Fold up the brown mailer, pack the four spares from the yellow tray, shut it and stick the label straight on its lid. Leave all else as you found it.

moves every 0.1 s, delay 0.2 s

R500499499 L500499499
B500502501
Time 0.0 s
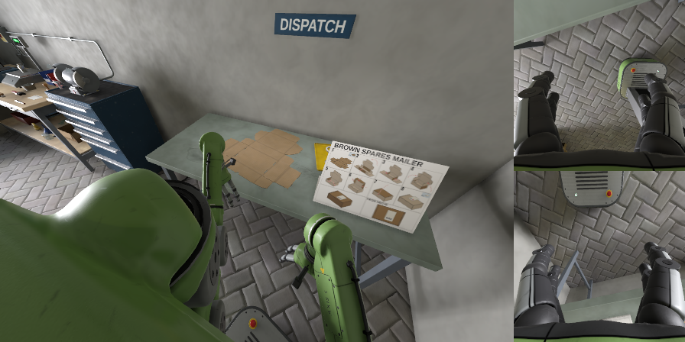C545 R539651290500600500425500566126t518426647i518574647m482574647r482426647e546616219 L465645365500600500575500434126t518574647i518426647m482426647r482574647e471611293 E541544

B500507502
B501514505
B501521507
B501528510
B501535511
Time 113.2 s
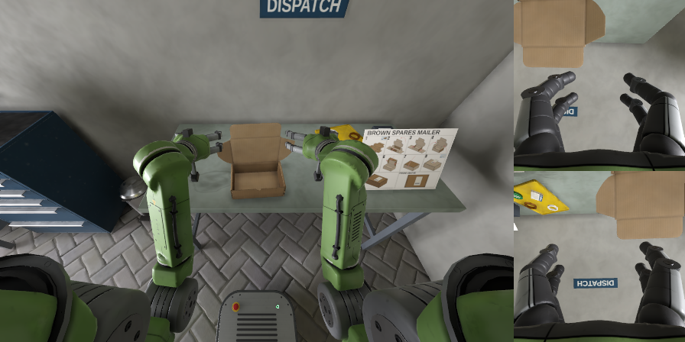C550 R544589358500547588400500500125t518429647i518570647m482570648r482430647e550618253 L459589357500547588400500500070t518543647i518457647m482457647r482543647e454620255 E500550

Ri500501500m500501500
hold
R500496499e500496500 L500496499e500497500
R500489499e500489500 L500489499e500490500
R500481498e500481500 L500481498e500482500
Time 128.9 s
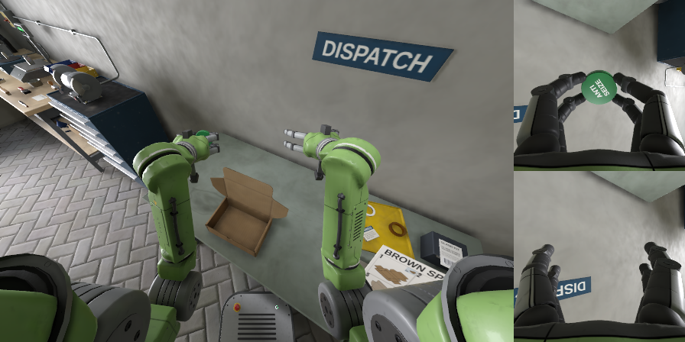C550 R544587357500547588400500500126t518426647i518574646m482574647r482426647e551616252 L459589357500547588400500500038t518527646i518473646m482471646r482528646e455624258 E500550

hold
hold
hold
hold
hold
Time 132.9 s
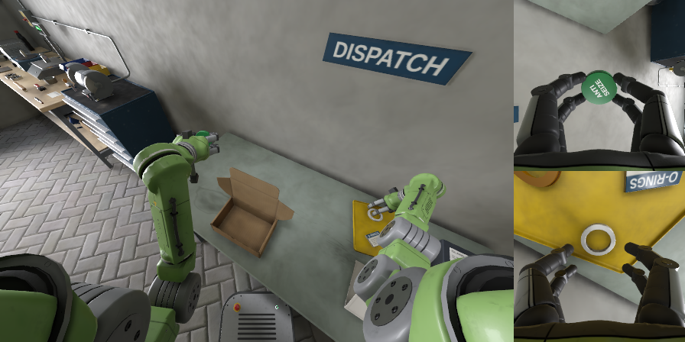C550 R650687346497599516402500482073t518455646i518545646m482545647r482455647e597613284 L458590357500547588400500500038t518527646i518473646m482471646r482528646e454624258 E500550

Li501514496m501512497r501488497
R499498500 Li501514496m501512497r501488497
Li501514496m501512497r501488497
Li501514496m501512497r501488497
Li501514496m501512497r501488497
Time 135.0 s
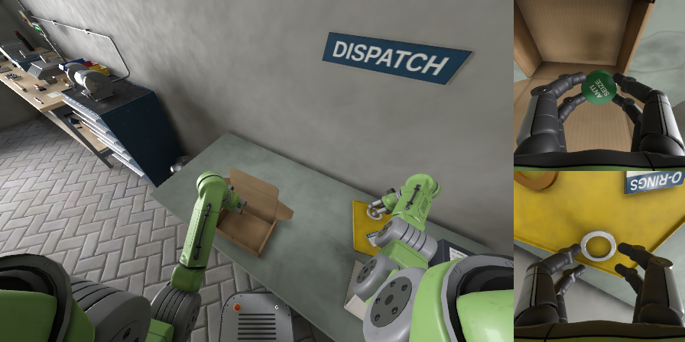C550 R649687346498599515402501483048t518469646i518532646m482530646r482471646e594614284 L478666339512596527411498546038t518527646i518473645m482471646r482528646e453630250 E500550

R468446502505501501500t500496502i500506502m500508503r500491503 L504553510492500504500i500511498m500513497r500487497
R464445502505500501500 L503542508494500504500
R462445502504500502500 L502528505496500503500
R459445502504500502500 L500515502t500497499i500505498m500506498r500493498
R458444502504501501500 L499508499t500501500i500500499m500501500r500501500
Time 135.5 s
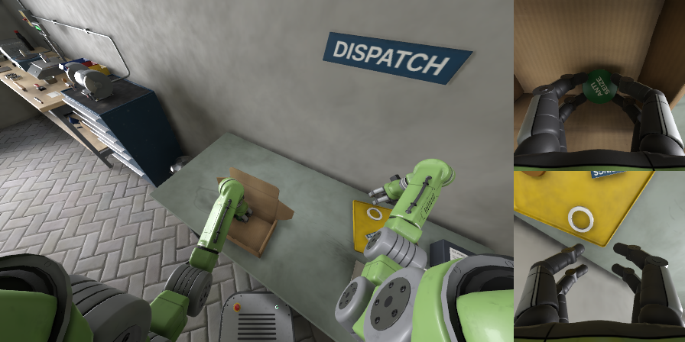C550 R635661347499597523401502484042t518471647i518529646m482528647r482472646e584613277 L482694342505600508413500549031t518523645i518476645m482473646r482528646e458634262 E500550

R456445504504501501500 Li500499500m500499500
R455446505504500502500 Lt500502501i500498501m500498500r500501500
R455448505504500502500e486486498 L497488498503499498500t500503501i500497501m500498500r500502500
R455450504504500502500e487492502 L494462492506499496500t500504500i500496500m500497500r500503500e497498492
R454453502506501501500e487497502 L493440488510499495500t500509501i500493501m500494501r500506501e491496472
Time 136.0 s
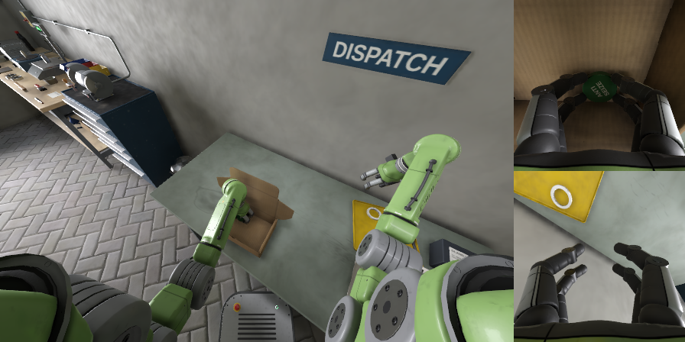C550 R614633350498595531401503486042t518471647i518529646m482529647r482472647e574605274 L483698343504600507413500549033t519524645i518475645m482471646r482530646e459634265 E500550

R453458500509501501500e486503499 L494433486513499494500t500508501i500493501r500504501e491493470
R450462500514502502500e484511494 L498432484514496494500t500507501i500494502e492490470
R446468502518503503500 L504432484516493495500i500496501
R443472503521503503500 L509432484518490495500
R442474504521503503500 L511433483518489495500
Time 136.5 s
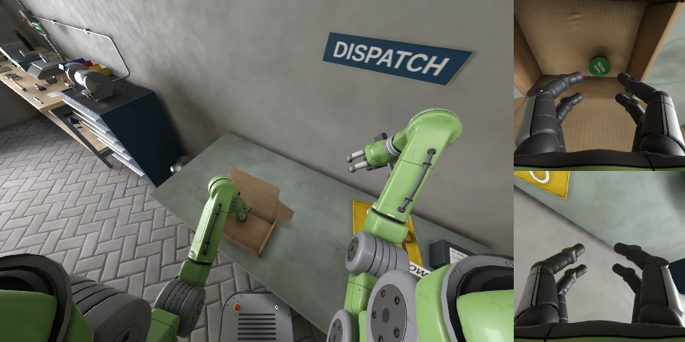C550 R593612352498591542401503488042t518471647i518529646m482529647r482472647e566606272 L481675339511597521412499547049t518533646i518468646m482466647r482535647e454632251 E500550

R442475504521503503500 L509434484518490495500
R441476504521503503500 L507436487518490495500
R440478503522503502500 L499439495518490495500
R439479503522503502500 L488443507516491496500
R452483502517502502500 L478447517515492496500
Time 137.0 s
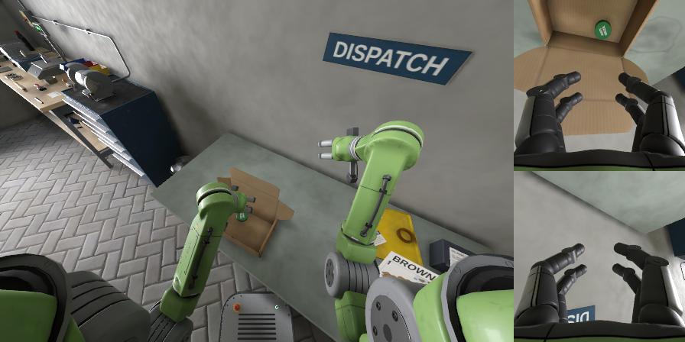C550 R564598355499569572400502496042t518471647i518529646m482529647r482472647e555618266 L485640332512584552405495530054t518535647i518465647m482465647r482535647e450628239 E500550

R476491501509501501500 L472449523514492496500
L468450527514492496500e509498521
L466451531514492497500e508497526
L463453534515491497500e505496530
L459453536515491497500e501494533
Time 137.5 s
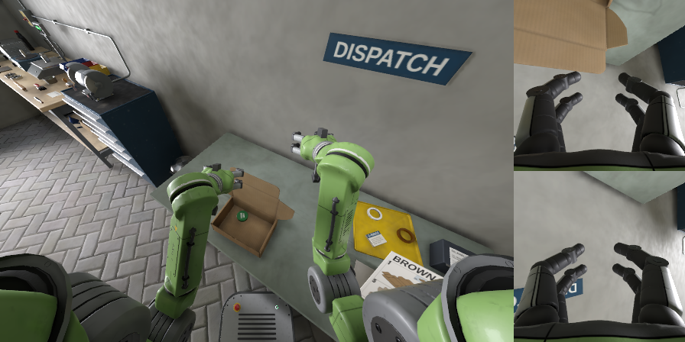C550 R543589357501547588400501500042t518471647i518529646m482529647r482471647e548626263 L475609341507564576401497512054t518535647i518465647m482465647r482535647e453625244 E500550

L466463528512493498500e499495527
L482481514e499497514
Le500500503
L500500498501500500500
hold
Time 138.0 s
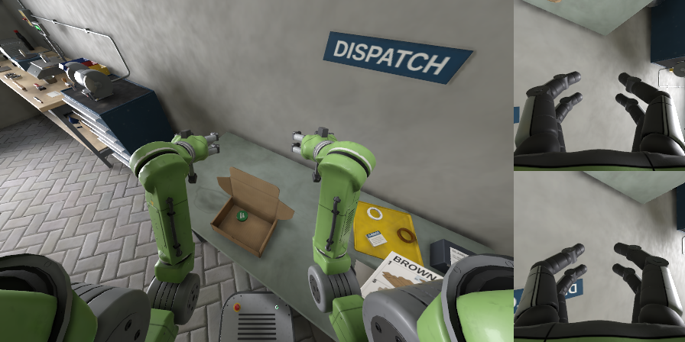C550 R543589357500547588400501500042t518471647i518529646m482529647r482471647e548625262 L458589356500548588400500500054t518535647i518465647m482465647r482535647e454622257 E500550

hold
hold
hold
R500500500
R500500500
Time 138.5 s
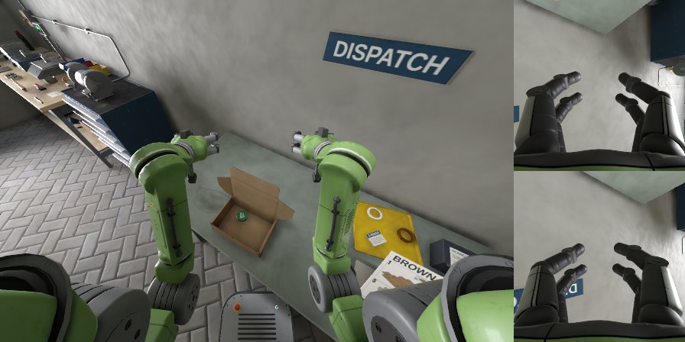C550 R543589357500547588400501500042t518471647i518529646m482529647r482471647e548625263 L458589356500547588400500500054t518535647i518465647m482465647r482535647e454623258 E500550

R500500499
hold
hold
R527512507494499500500t500497500i500502500m500503500r500497500
R553525515488498499500t500492500i500508500m500508500r500491500
R567532518485498499500t500486500i500513500m500513500r500486500
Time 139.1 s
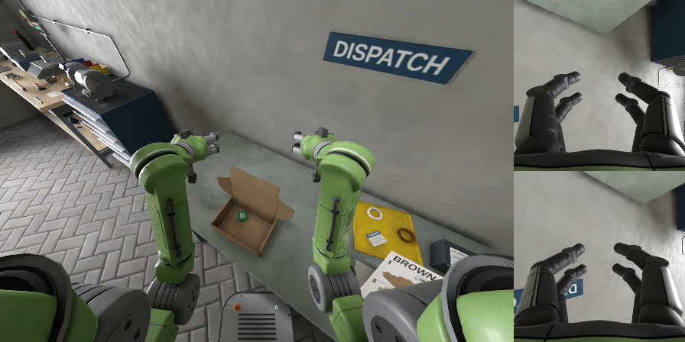C550 R543589357500547588400501500042t518471647i518529646m482529647r482471647e548626263 L458589356500547588400500500054t518535647i518465647m482465647r482535647e454623257 E500550

R566533517485497499500t500485500i500515500m500515500r500485500
R565534515485497499500t500490500
R563534512485498498500i500506500
R560535509485498498500
R557536507485498498500
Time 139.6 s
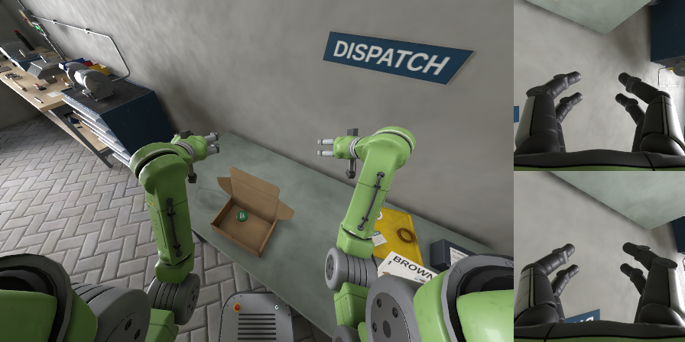C550 R573606366497567574400501495072t518455647i518544646m482544647r482456647e559620270 L458589356500547588400500500054t518535647i518465647m482465647r482535647e453623257 E500550

R553540501486498498500
R549544494487498498500 L500499499
R546548488488499498500
R545549485489499498500
R545551484490499498500
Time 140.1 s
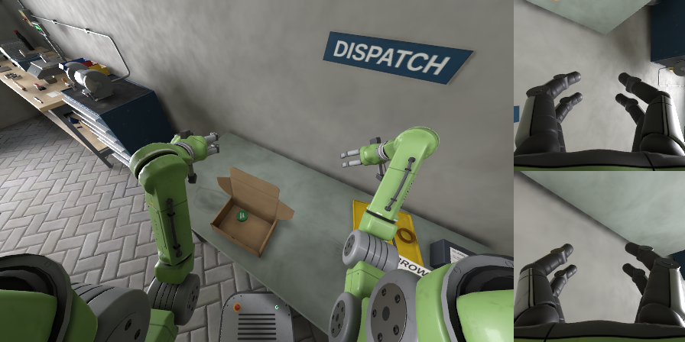C550 R602627367495584554401501489075t518454647i518546646m482546647r482454647e572616278 L458589356500547588400500500054t518535647i518465647m482465647r482535647e453623257 E500550

R545552483490498498500
R544554482489498498500
R543554481489498498500
R543555480489499498500
R542556478489499498500
